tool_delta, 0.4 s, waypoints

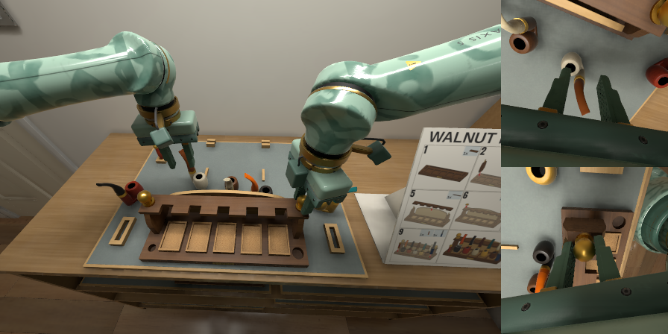R 106 318 201, 0 100 0, 24 0 -97, 25. L -163 312 305, 1 100 0, -99 1 -10, 34. Base. Camera 455, 0 73 68, 100 0 0

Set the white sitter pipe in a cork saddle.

R500499502500500594475 L490492519500499465500 B500500500
